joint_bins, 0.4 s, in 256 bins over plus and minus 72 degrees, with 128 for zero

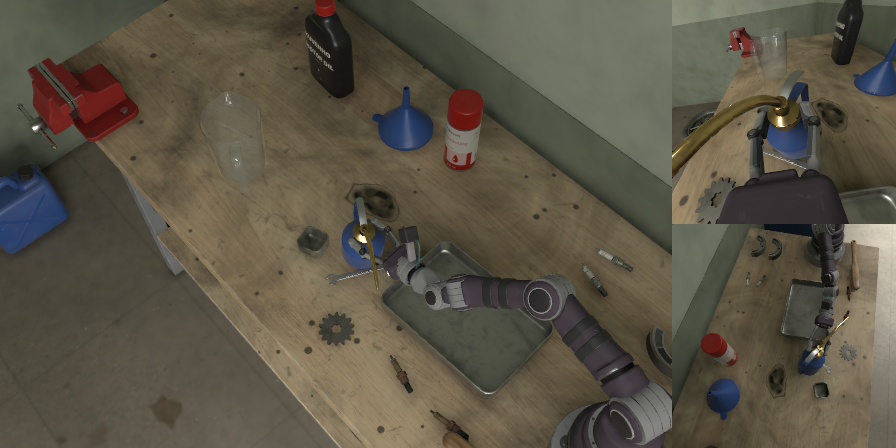R joints -33 77 38 66 10 -38 142, 337 387 121, 71 67 -24, 70 -70 14, 39. Camera -372 310 1278, 53 10 -84, 8 -99 -6

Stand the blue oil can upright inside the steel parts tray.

143 108 129 138 125 161 134 0
